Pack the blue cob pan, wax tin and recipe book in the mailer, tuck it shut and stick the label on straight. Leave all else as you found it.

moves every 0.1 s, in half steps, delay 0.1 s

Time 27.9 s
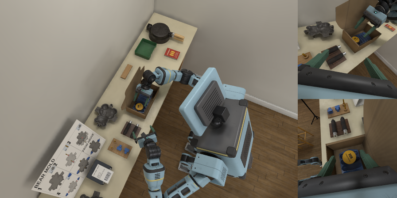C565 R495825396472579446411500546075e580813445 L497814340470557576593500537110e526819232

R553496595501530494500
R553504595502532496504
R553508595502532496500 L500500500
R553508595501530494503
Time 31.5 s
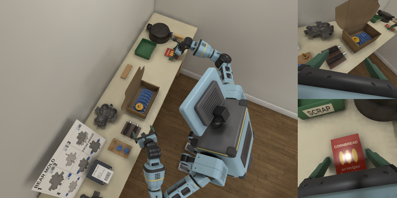C565 R561850520459590517538500592110e652808475 L498814340470557576593500537110e526819232

R500508500499498498460
R500506500502500499460
R500506500502500499460
R501506502502500499460
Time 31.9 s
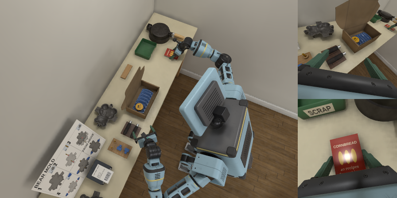C565 R561850520459590517538500593085e652808475 L498814340470557576593500537110e526819232

R501506504502500499490
R501506504500500497490
R502506503500500497490
R501506502
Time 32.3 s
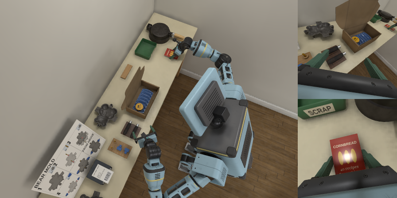C565 R561850520459590516537500593084e652808475 L498814340470557576593500537110e526819232

hold
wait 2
R501476502
R500446497
R483432470
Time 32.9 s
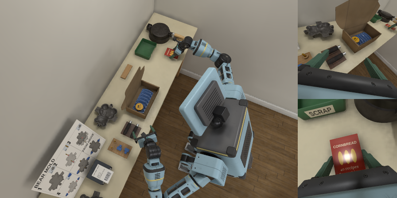C565 R561847520460590517538500593084e651808475 L497814341470557576593500537110e526819232

R467440439
R456460421501502502500
R448478409
R445488406
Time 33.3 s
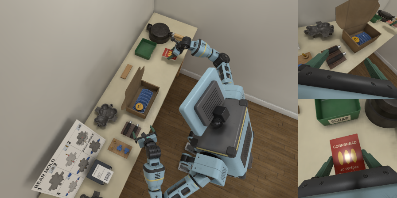C565 R552835504460590518539499592084e646808475 L498814340470557576593500537110e526819232

R445488406497500500500
R447490405
R446490403
R444490405e437508492
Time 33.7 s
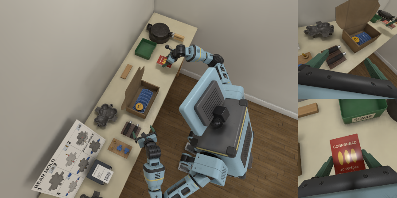C565 R540833483460590517539500592084e634811474 L498814340470557576593500537110e526819232

R444488405
R445488406498502501500
R447490405
R447490405
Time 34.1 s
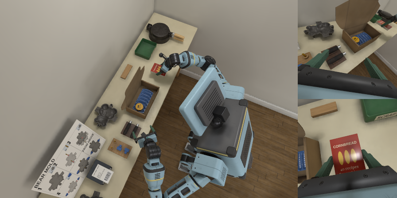C565 R529831464460590517540500592084e623812472 L497814340470557576593500537110e526819232

R445490406
R445490406
R444488405
R444488405500502500500
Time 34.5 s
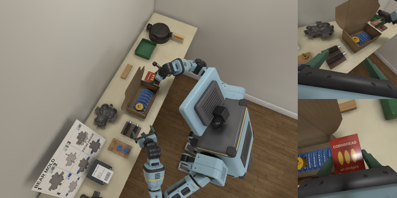C565 R517828443460590518540500592084e604813465 L497814340470557576593500537110e526819232

R445488406
R445488406
R450490413e435474446
R469494445e465478469
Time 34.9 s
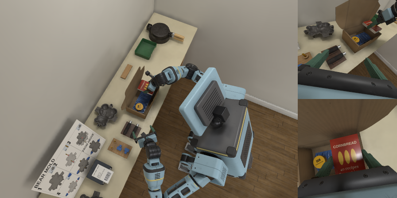C565 R505826422461590518541499591084e586811453 L497814340470557576593500537110e526819232

R491496482
hold
R501500502498500501500
R500504500
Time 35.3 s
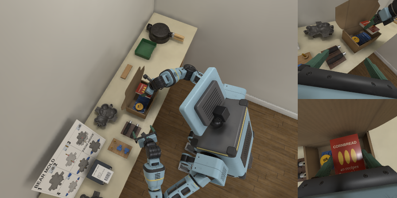C565 R502825418460590518541500591084e582808449 L498814341470557576593500537110e526819232

R501526504
R500548507
R502562506498502501500
R501562502
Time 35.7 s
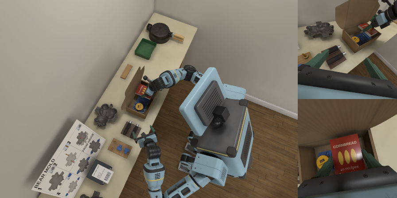C565 R502835419460590518542500591084e584814450 L497814340470557576593500537110e526819232

R500554500500500500500
R500542500
R500530500
R500522500500500500514
